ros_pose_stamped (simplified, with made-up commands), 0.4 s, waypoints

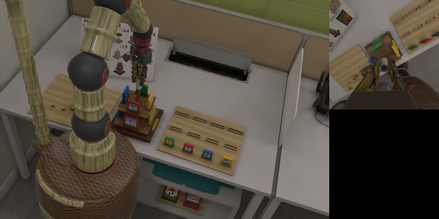R 485 131 289, 0 0 -100, -23 -97 0, 25. Base. Camera -556 -586 1454, 60 33 -73, 56 -82 9
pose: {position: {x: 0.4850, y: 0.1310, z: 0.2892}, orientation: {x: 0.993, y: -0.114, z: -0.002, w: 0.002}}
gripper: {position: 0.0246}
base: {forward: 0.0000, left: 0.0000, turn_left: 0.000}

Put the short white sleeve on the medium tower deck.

pose: {position: {x: 0.4835, y: 0.1307, z: 0.2538}, orientation: {x: 0.993, y: -0.114, z: -0.002, w: 0.001}}
gripper: {position: 0.0141}
